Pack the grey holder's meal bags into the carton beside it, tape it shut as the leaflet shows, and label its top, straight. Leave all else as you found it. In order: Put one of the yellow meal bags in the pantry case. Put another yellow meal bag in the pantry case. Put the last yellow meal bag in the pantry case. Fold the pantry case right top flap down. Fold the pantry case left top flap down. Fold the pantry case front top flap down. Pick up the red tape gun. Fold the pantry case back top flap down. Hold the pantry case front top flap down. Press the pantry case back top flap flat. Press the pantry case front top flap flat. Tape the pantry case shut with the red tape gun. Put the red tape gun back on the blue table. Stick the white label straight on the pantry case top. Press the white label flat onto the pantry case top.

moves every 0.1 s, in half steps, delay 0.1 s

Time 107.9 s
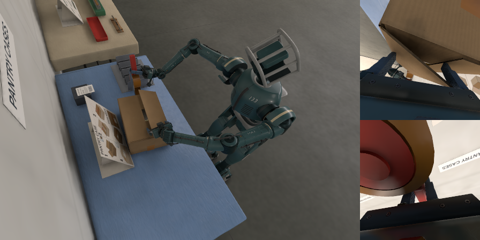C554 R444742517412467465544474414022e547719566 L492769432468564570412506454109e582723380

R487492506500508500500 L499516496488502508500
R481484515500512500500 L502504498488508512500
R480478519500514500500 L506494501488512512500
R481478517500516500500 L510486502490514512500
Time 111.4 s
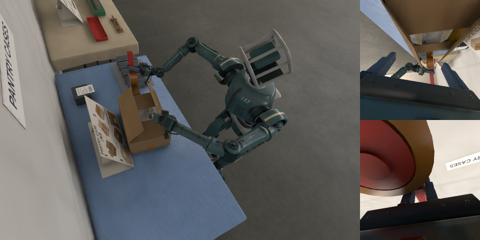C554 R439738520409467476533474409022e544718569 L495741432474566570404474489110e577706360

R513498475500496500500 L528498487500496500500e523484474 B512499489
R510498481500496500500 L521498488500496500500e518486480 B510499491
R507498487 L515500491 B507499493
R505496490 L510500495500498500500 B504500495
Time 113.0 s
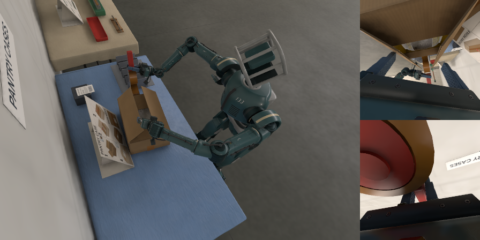C554 R439738520409467477533474409022e543718570 L480751426475566571405470495110e565713363

R506510494 L497552486506476476500e500514500
R511520491 L499556488508476477500e502520498
R511522487 L499558490508478479500
R507514483 L501558488505480480500
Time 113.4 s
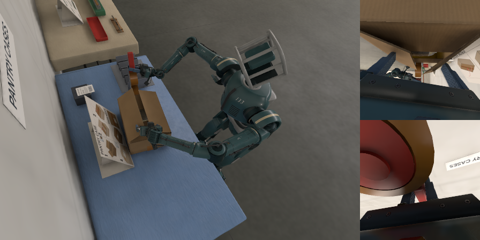C554 R440740519409467477533474409022e542719570 L479761424475566571403487478110e564717364

R505506480 L503554490503482482500
R505502480 L506548494503486484500
R505500480 L506534496501492490500
R505500480
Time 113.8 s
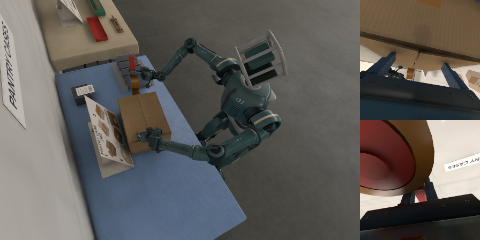C554 R442742515409467477533474409022e541720568 L479770422474565571406501465110e564722364

R501500486
hold
hold
R499490492
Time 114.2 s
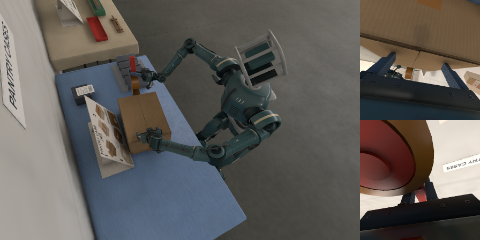C554 R443742513409466477532476409022e541720568 L479770422473565571407501464110e565722363

R499478490
R499464490
R499460492
R498458494
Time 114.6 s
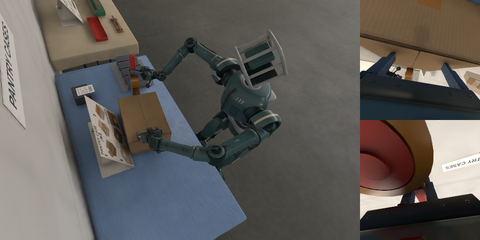C554 R443737513409466476532477408022e542719569 L479770422473565571407500464110e565722363

R500456494e509484509
R500458496
R498458496
R498460498
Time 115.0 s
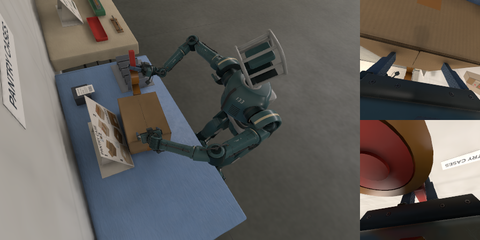C554 R443729513409466476532477408022e544716571 L479770422473565571407500464110e565722363

R498462498
R500482494
R501502484
R501518484
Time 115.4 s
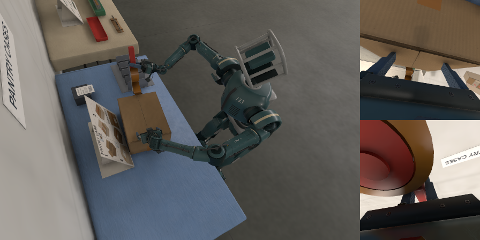C554 R443723511409467477532474409022e546715572 L479770422473565571407500464110e565722363

R501522492
R498516498
hold
L504520500
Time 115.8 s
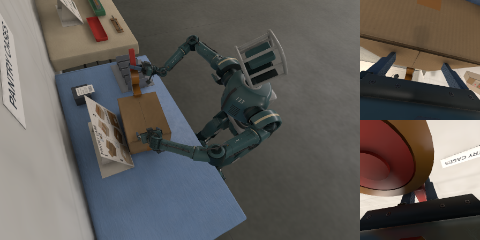C554 R444726510409466477532473409022e544716571 L479770422472565571407500464110e565722363

R498508498
R498508496
R503508484
R508508469
R511508457
R512508451
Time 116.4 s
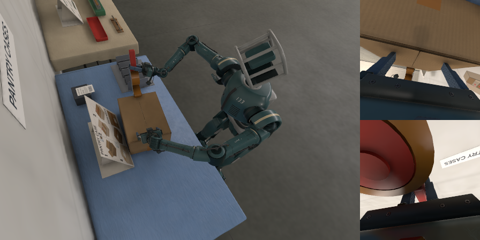C554 R445726507409466478532473409022e543716570 L479770422472565571407500464110e565722363

R514506445508498501500e477494482
R517504439510500501500e475494480
R519502435512500503500e472498476
R519502433512500503500e472500474
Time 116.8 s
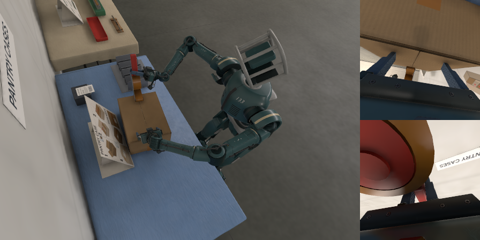C554 R449725496409466477532475409022e538715566 L479770422472565571407500464110e565722363

R519502433512498503500e470498472
R519502429512498503500e468498468
R519502431512500503500e469496464 Le498504506
R519502431512500503500e469496462 L506516496
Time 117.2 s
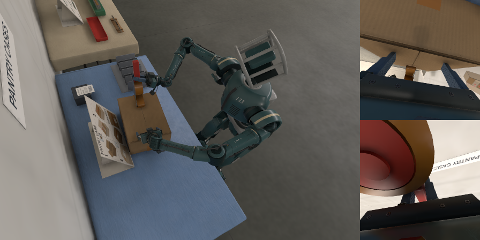C554 R454724482410466474533481408022e532715560 L479770422472565571407500464110e565722363

R519502431516500503500e471498460 L516492475
R519502431518500505500e471496460 L526466452
R521504431520500505500e473494458 L533442436
R523504432520500505500e473496456 L541438431
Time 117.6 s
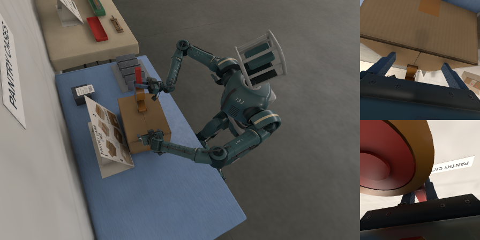C554 R458723468410465472533490406022e526714551 L482767417474566571407502464110e568719359

R523506432520500503500e474498450 L554450424
R521506429520498503500e476496450 L562454416
R523506430520498505500e476492446 L569458413500500498500
R523508434518500505500 L569460415
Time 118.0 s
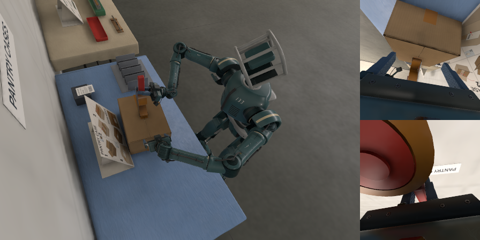C554 R464722454412465468533503406022e521713541 L493755400474566570407502464110e580712345

R521508433518500503500 L569458415
R521506431518500503500 L569458415
R523508432518498505500 L567458413
R523510432518498505500e487496439 L569458411
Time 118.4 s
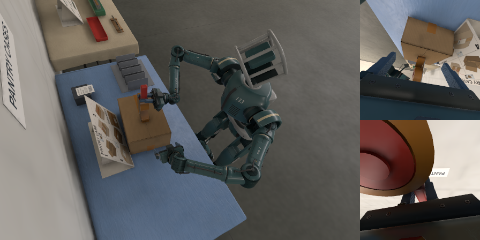C554 R469721440413466464533516407022e517711530 L509746383474566570407502463110e597708333

R521512431518500503500e489494439 L569458413
R521512431516500503500e491498437 L569458413e568490479
R521512433516500503500e493500439 L569458415e561486485
R523514434516500503500e497498438 L562462420
